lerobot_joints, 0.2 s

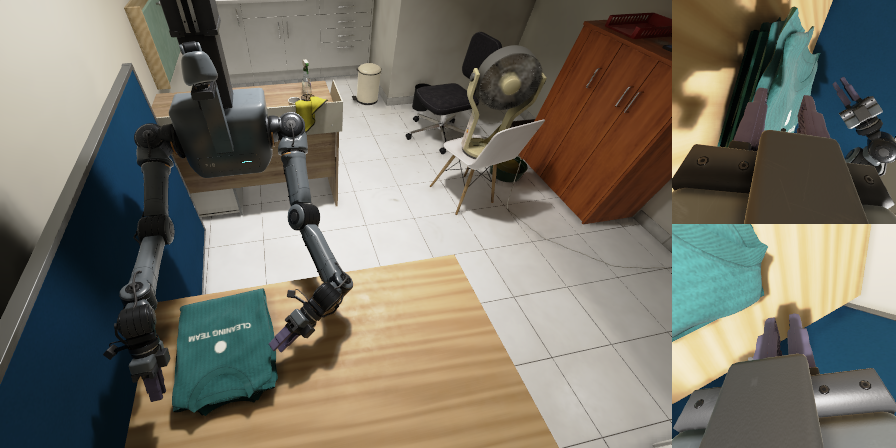R joints 61 -1 -7 44 -9 -69 -77, 827 -190 914, 58 2 -81, 81 4 58, 13. L joints 54 -3 42 36 -70 -56 69, 735 120 863, 44 -80 -41, 20 -36 91, 36. Torso joints 318. Base. Camera 1136 218 1838, -66 12 -75, 17 98 1
{"right_j1.pos": 61.1, "right_j2.pos": -0.9, "right_j3.pos": -6.6, "right_j4.pos": 43.8, "right_j5.pos": -9.2, "right_j6.pos": -68.8, "right_j7.pos": -77.2, "right_grip.pos": 14, "left_j1.pos": 53.6, "left_j2.pos": -2.8, "left_j3.pos": 41.7, "left_j4.pos": 35.5, "left_j5.pos": -70.2, "left_j6.pos": -55.7, "left_j7.pos": 69.1, "left_grip.pos": 38, "t1.pos": 318.1, "forward.pos": 0.0, "left.pos": 0.0, "turn_left.pos": 0.0}

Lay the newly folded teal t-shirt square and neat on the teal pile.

{"right_j1.pos": 61.1, "right_j2.pos": -0.9, "right_j3.pos": -6.6, "right_j4.pos": 43.8, "right_j5.pos": -9.1, "right_j6.pos": -68.8, "right_j7.pos": -77.2, "right_grip.pos": 14, "left_j1.pos": 53.5, "left_j2.pos": -2.7, "left_j3.pos": 41.5, "left_j4.pos": 35.1, "left_j5.pos": -69.5, "left_j6.pos": -55.3, "left_j7.pos": 68.3, "left_grip.pos": 35, "t1.pos": 318.1, "forward.pos": -0.1, "left.pos": 0.0, "turn_left.pos": 0.0}
